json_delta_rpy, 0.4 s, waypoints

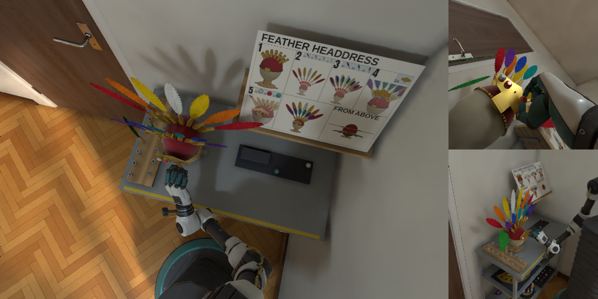R 369 -398 189, 43 -90 5, 40 24 89, 6, tips 17 32 106, 18 61 108, 7 45 62, -10 43 56, -22 42 51. Base. Camera 115 -297 1171, 16 -23 -96, -80 -60 1

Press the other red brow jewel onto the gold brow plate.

{"arm": {"position": {"x": 3.3, "y": -5.8, "z": -1.2}, "rotation": {"roll": -1.2, "pitch": -0.6, "yaw": 0.3}, "grip": 0.00, "thumb": {"thumb_x": -0.3, "thumb_y": 3.9, "thumb_z": -2.5}, "index": {"index_x": 1.3, "index_y": -7.4, "index_z": -3.7}, "middle": {"middle_x": 0.0, "middle_y": 0.0, "middle_z": -0.1}, "ring": {"ring_x": -0.2, "ring_y": -0.2, "ring_z": -0.1}, "little": {"little_x": 0.7, "little_y": -0.9, "little_z": 0.8}}, "base": {"forward": 0.0, "left": -0.1, "turn_left": 0.0}}
